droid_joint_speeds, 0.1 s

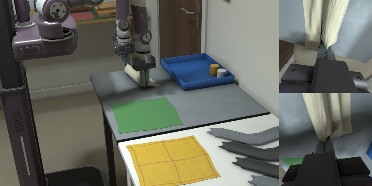R joints -14 77 -18 115 -1 6 -84, 424 -96 35, 0 0 -100, 99 15 0, 6. L joints -10 68 -2 116 5 -2 -77, 391 134 34, 0 0 -100, -99 -15 0, 7. Torso joints 814. Base. Camera 21 -1671 766, 21 88 -43, 97 -25 -5

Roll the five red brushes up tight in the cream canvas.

[0.00, -0.08, -0.01, 0.02, 0.00, 0.07, 0.00, 0.95, 0.01, -0.05, -0.09, 0.08, 0.14, 0.06, -0.16, 0.99, 0.000, 0.000, 0.000, 0.00]
